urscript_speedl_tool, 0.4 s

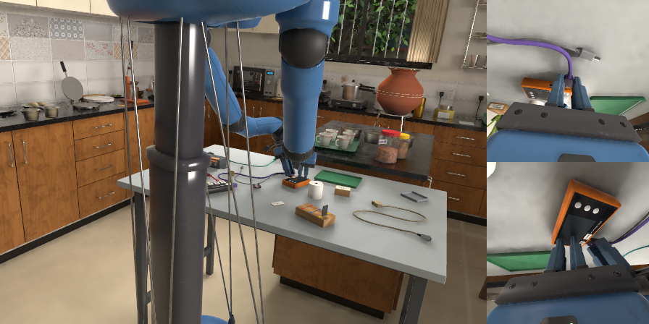R 291 517 1516, 12 89 44, -96 0 27, 14. L 243 530 1577, 30 90 -30, 72 -1 70, 19. Base. Camera 556, 2 30 95, 100 -6 0

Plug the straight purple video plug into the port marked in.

speedl(in_tool([0.000, 0.000, 0.000, 0.00, 0.00, 0.00]), a=5) # right
rq_move(218) # right
speedl(in_tool([-0.009, -0.001, 0.009, 0.00, 0.00, 0.00]), a=5) # left
rq_move(255) # left
set_base([0.000, 0.000, 0.000])
